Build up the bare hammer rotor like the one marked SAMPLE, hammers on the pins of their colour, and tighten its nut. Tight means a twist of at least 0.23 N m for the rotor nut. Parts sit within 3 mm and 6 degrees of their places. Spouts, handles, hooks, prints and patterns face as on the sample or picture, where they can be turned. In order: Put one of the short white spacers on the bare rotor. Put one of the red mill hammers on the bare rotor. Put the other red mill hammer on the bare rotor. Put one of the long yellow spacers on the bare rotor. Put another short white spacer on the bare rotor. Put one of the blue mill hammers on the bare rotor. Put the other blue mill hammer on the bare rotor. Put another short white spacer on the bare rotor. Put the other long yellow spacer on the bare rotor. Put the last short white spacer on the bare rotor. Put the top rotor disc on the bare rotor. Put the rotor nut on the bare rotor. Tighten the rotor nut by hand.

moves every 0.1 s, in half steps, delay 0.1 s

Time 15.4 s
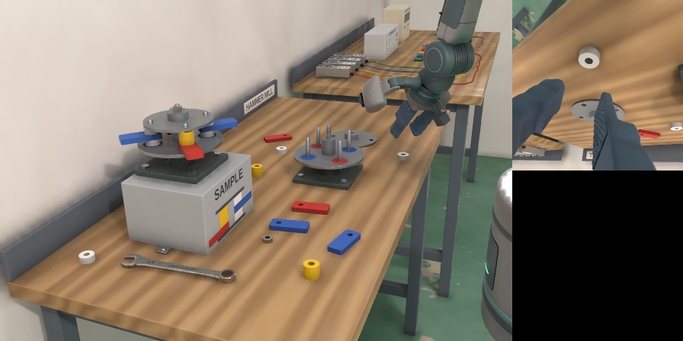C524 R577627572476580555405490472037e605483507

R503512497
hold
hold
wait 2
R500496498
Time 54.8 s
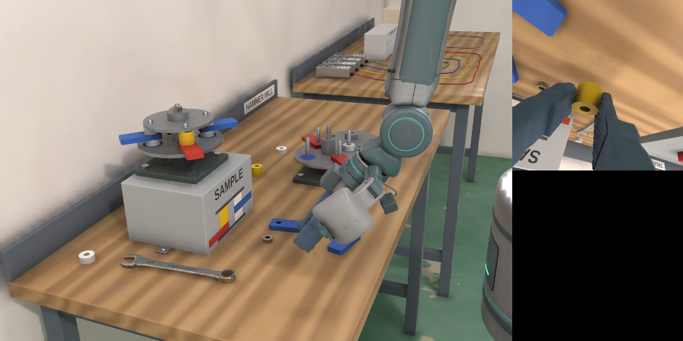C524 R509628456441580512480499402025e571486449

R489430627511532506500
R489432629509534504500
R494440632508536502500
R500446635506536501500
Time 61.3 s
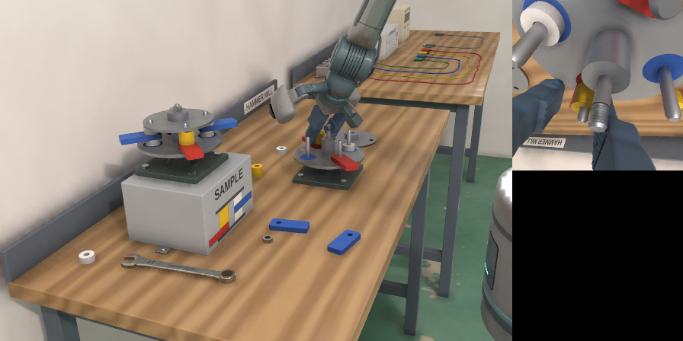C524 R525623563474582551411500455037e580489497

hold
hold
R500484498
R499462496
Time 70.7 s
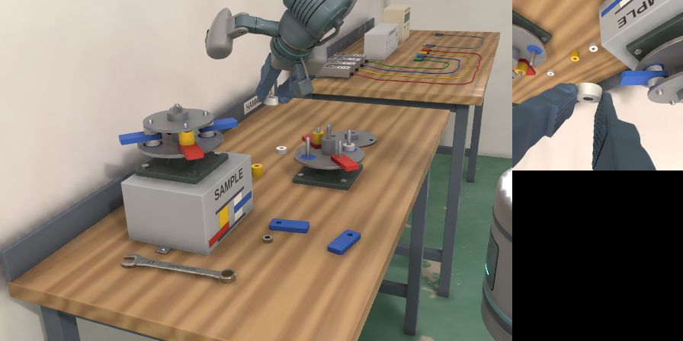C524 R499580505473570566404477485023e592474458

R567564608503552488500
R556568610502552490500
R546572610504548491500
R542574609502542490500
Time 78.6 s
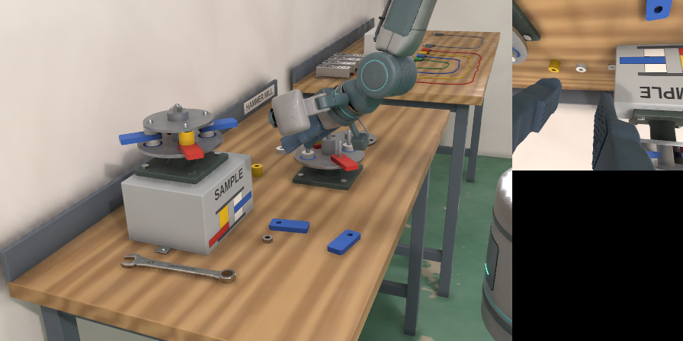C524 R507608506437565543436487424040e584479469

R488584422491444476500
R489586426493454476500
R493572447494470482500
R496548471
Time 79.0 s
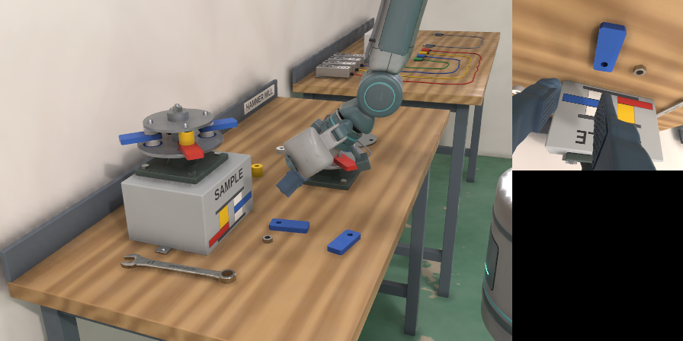C524 R504625490438577514467490406040e574484472

R499524487
hold
hold
hold
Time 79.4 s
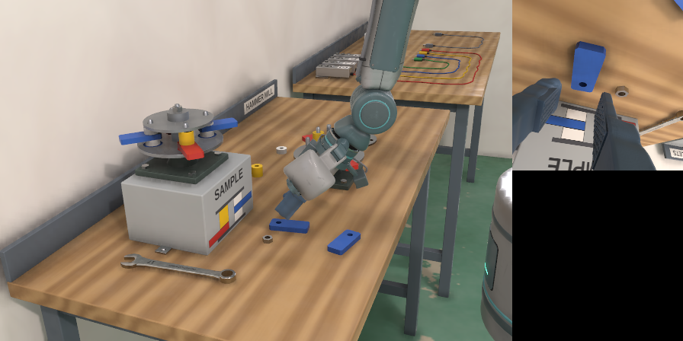C524 R503632486440579509472490405040e568489473

hold
hold
R502496502
hold
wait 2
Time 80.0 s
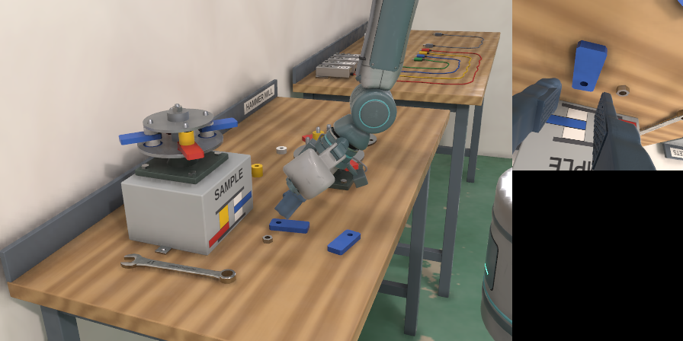C524 R503631486440579509472489405040e569488473

R498514502
R495530503
R495536503
R500530502500498500500
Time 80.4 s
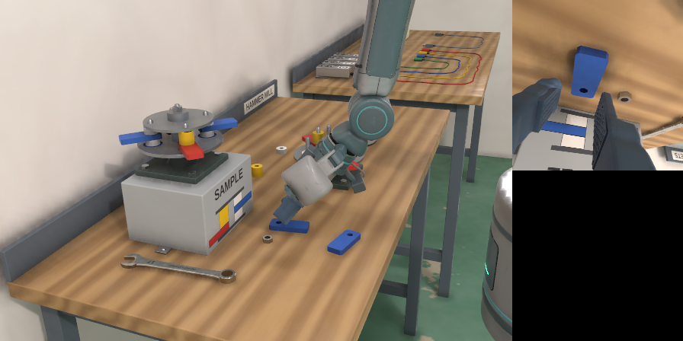C524 R502635487440579509472489405040e565491474

R503518503
hold
hold
R502498500
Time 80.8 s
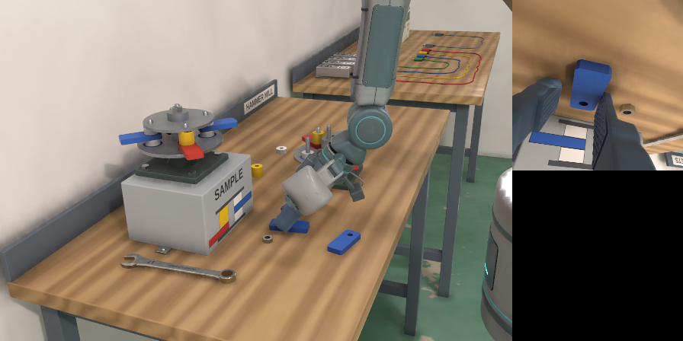C524 R502639487440579508473489404040e562494476

R502498500500500500476
hold
R502498500
hold
hold
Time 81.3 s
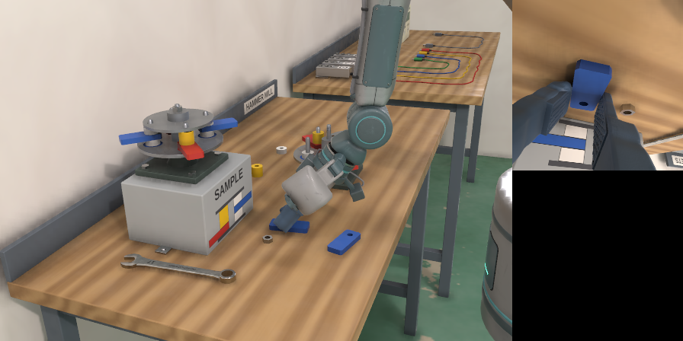C524 R502639487440579508473489404029e562495476

hold
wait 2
R505476505
R510452512502502502500
R523426534501502506500
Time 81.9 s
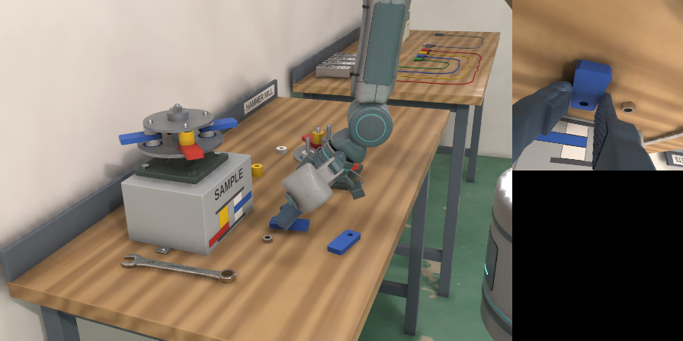C524 R503637488440579508473489404029e563494476

R538414553501500513500
R546406571502492519500
R551404578501482523500
R553408585501476523500
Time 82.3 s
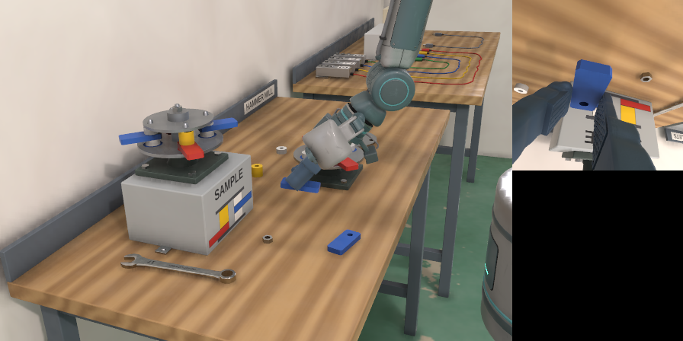C524 R510619499432573507477488403029e579483479

R559416588502474519500
R562432591503472513500
R568448594505468505500
R570468601509464498500
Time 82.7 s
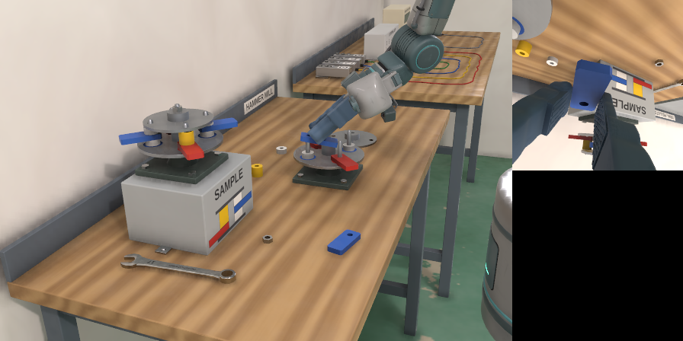C524 R522604517423564493498487401029e598477488

R574484604511460488500
R578502605513456478500
R578512605514456472500
R568528592510468473500
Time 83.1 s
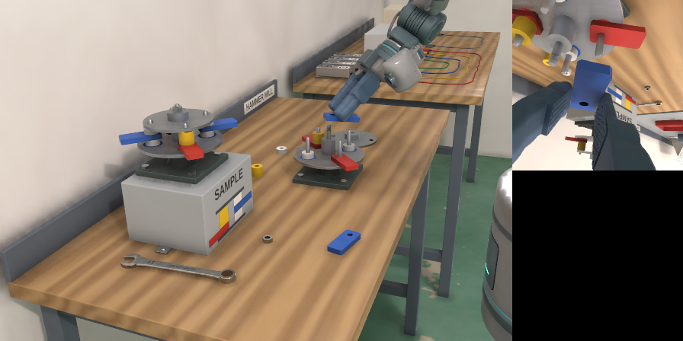C524 R538602538434572476526492404029e606479499

R554538573504482480500
R533542546501494488500
R515534524
R503520507
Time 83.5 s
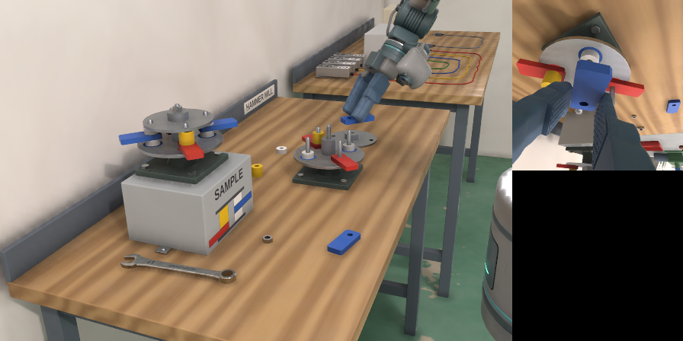C524 R549609552446579471535489407029e606486511

R500506500
hold
R500496498500500500500
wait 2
R499500494
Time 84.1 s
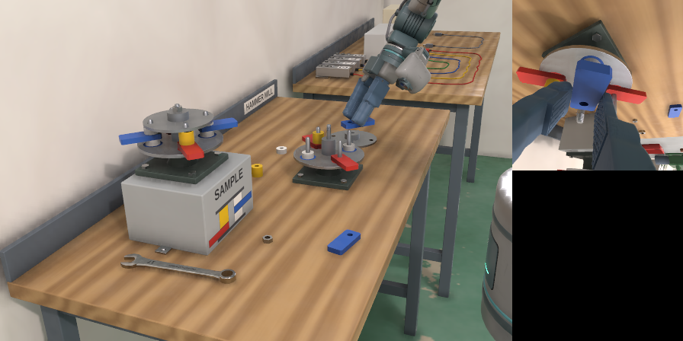C524 R549611552447579471535490407029e606487513

R498502491498500500500
R498502491
R499502496
R500506498
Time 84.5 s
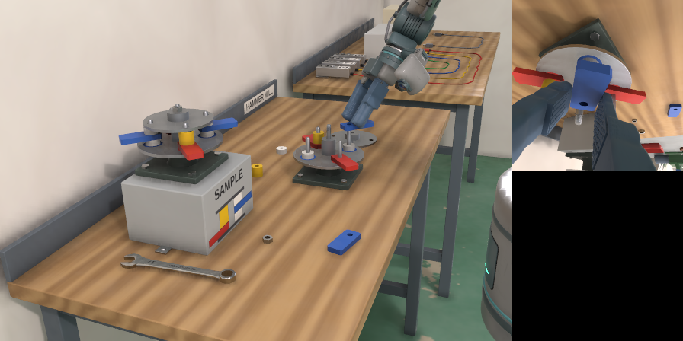C524 R548612551447579470535488407029e605488513

R502508498
R502508498
R503508497
R500510498
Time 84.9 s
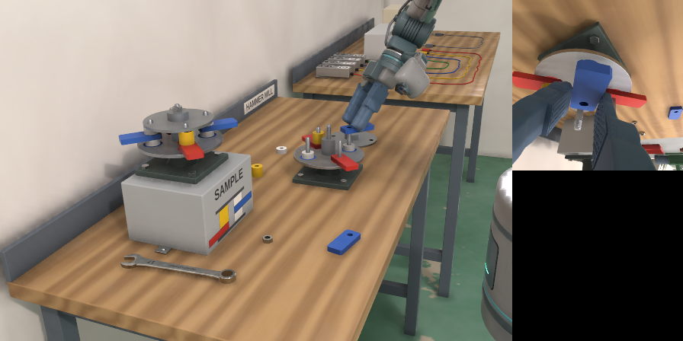C524 R548614552447579470535488407029e605489515

R500508498
R500508498
R500508498
R500510498
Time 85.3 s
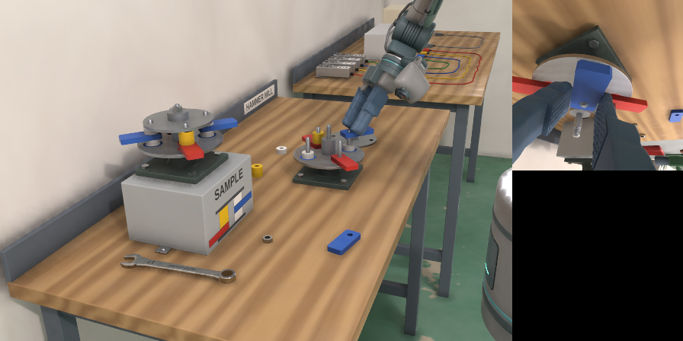C524 R548617552447579470535488407029e604490516

R500508498
R500508498
R500508498
R500508498
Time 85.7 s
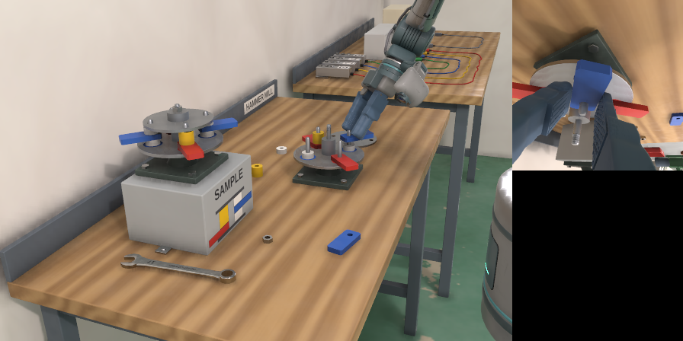C524 R548619552447579470535488407029e604491517

R500508498
R500508498
R500508498
R500504498
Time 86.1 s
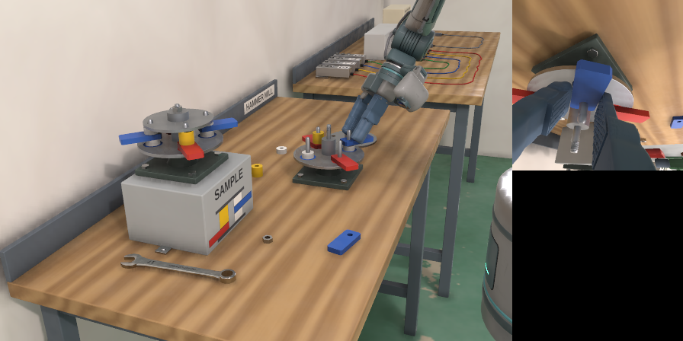C524 R548621552447579470535488407029e603492519

hold
hold
R501498496
R501500494500500500511
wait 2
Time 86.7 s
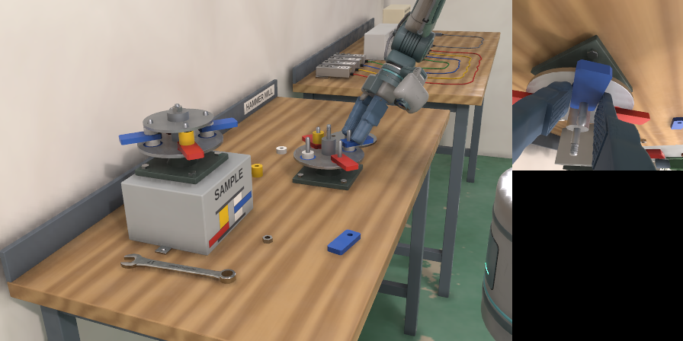C524 R548622552447579470535488407029e603493519

hold
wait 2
R502492498
R502474498502500500500
R501454496505500503500
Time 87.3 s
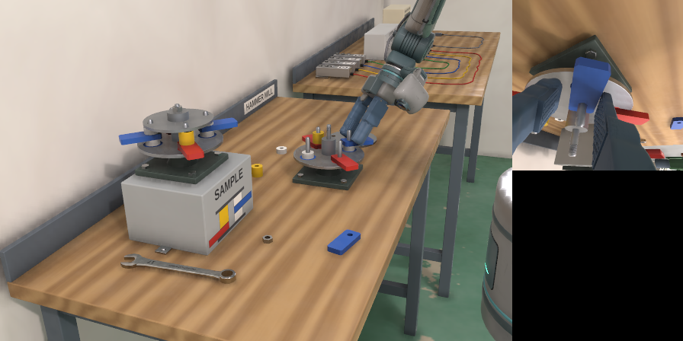C524 R548622551447579470535488407040e603493519

R497446485507500504500
R494450472507498504500
R488464440505494503500
R483478408502490502500
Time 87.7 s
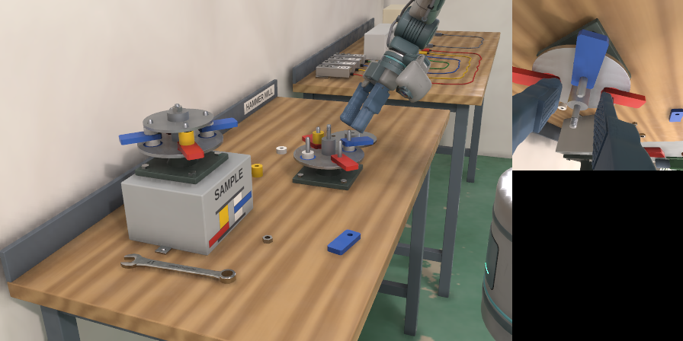C524 R548613549446579473535493407040e605486511

R477490378502486502500
R474498364502482502500
R476508356502478502500
R476516356500476500500
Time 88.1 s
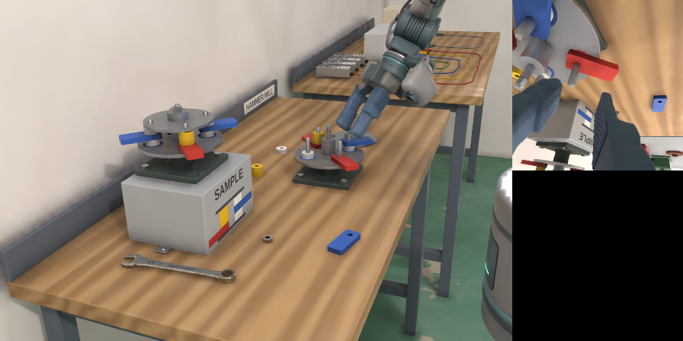C524 R543611527447579470544495410040e604480500

R477526358498474500500
R477534360498472498500
R478544362499468496500
R480550365501466494500
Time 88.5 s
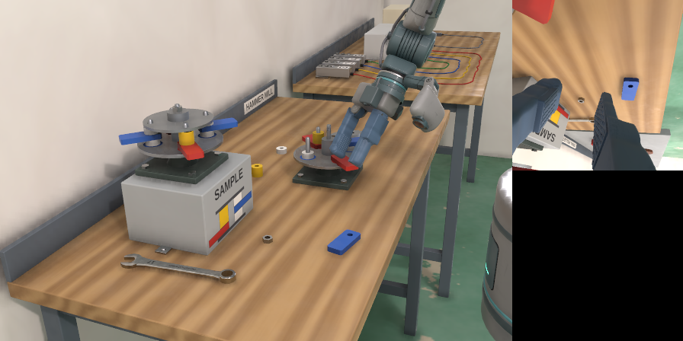C524 R538615502452579463557495418040e597479492

R482554373499466494500
R483554388497468493500
R488546422495478493500
R494536454497488495500
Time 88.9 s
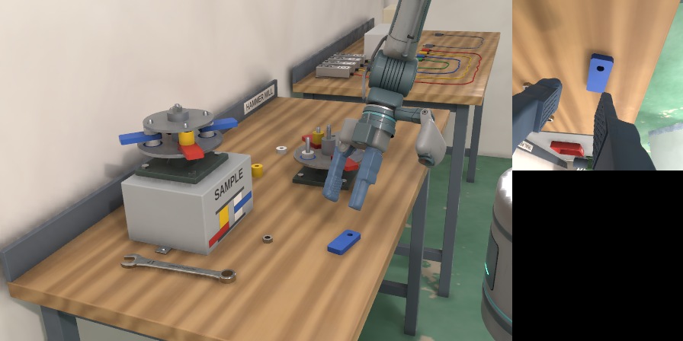C524 R534627473467582452575492435040e582484487

R500518482
hold
hold
R498514498
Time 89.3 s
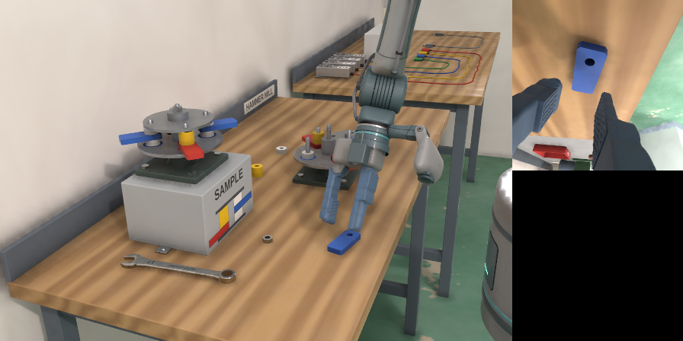C524 R533632467472582450579490439040e575487486

R497530495
R497538493500498500500
R499530496
R500518500
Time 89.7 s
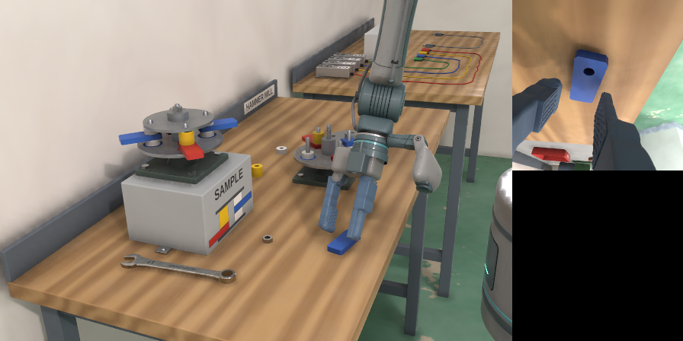C524 R532637467472582450579489439040e571491488

R500508502
hold
hold
hold
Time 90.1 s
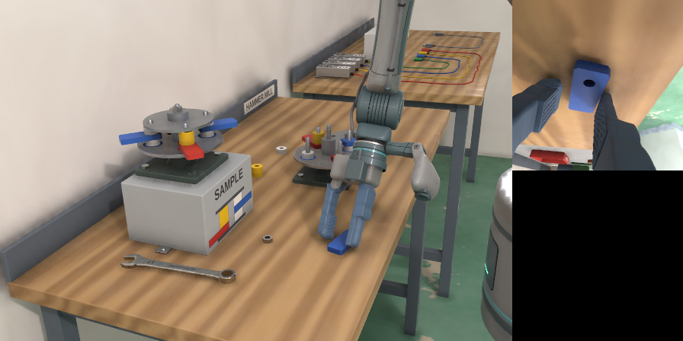C524 R532639467472582450579490440039e568493489

R500498500498500500477
hold
R500498500500500500500
hold
hold
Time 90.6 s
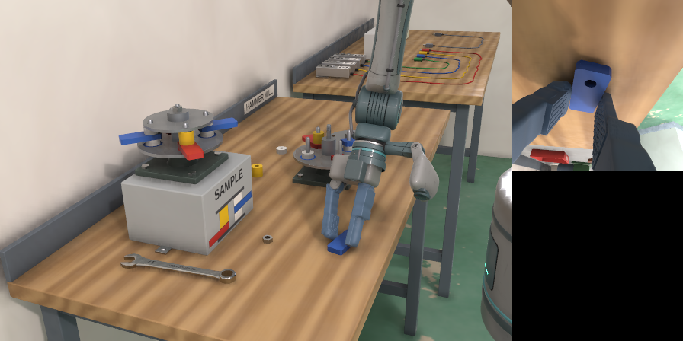C524 R532639467472581449579489440029e568494490

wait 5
R503500497
hold
hold
hold
